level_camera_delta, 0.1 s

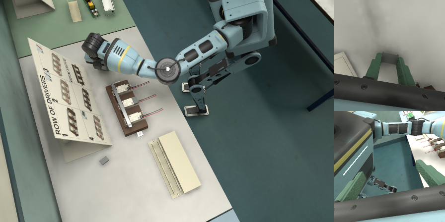R 21 657 1025, 50 35 -79, -86 10 -50, 110. L -215 983 683, 2 98 18, 99 0 -14, 32. Base. Camera 1005, 8 90 43, 100 -9 0

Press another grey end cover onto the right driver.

R500500500 L500472500500499500469 B500500500
